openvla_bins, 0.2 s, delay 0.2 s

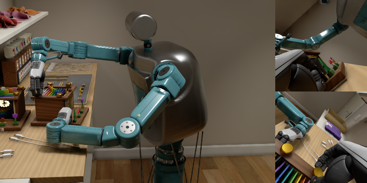R -430 6 1615, 0 95 30, -12 30 -95, 20, tips 15 29 124, 24 63 125, 6 65 125. L -300 133 1627, 0 38 93, 0 93 -38, 0, tips 21 -44 81, 17 -51 125, 6 -44 75. Base. Camera 638, 1 -96 -30

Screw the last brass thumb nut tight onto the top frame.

129 128 128 126 201 151 3 129 139 124 127 122 126 127 122 126 128 128 128 128 128 128 0 128 128 128 128 128 128 128 128 128 128 128 128
